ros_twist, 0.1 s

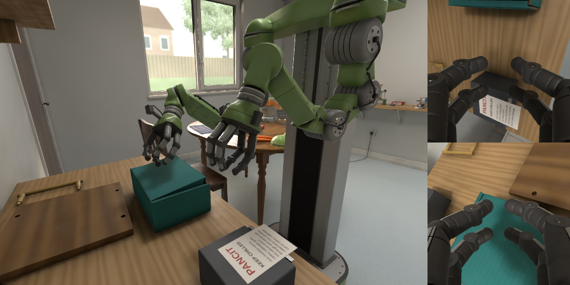R 642 -3 153, 55 57 -61, 45 -82 -35, 12, tips 19 -13 147, 18 15 147, -18 14 147, -18 -15 147. L 538 180 169, 46 0 -89, -89 -3 -46, 24, tips 19 20 146, 18 -20 147, -18 -20 146, -18 20 147. Base. Camera 785 536 352, -50 -82 -28, -85 53 -4

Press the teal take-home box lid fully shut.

right_twist: {linear: {x: -0.061, y: -0.029, z: 0.016}, angular: {x: 0.00, y: 0.56, z: -0.29}}
right_gripper: {position: 0.005}
right_thumb: {thumb_x: 0.000, thumb_y: 0.000, thumb_z: 0.000}
right_index: {index_x: 0.000, index_y: -0.016, index_z: 0.001}
right_middle: {middle_x: 0.000, middle_y: -0.023, middle_z: 0.001}
right_ring: {ring_x: 0.000, ring_y: 0.036, ring_z: 0.001}
left_twist: {linear: {x: -0.037, y: 0.200, z: -0.057}, angular: {x: 0.01, y: -0.50, z: -0.02}}
left_gripper: {position: 0.024}
left_thumb: {thumb_x: 0.000, thumb_y: 0.000, thumb_z: 0.000}
left_index: {index_x: 0.000, index_y: 0.000, index_z: 0.000}
left_middle: {middle_x: 0.000, middle_y: 0.000, middle_z: 0.000}
left_ring: {ring_x: 0.000, ring_y: 0.000, ring_z: 0.000}
cmd_vel: {linear: {x: 0.000, y: 0.000}, angular: {z: 0.00}}
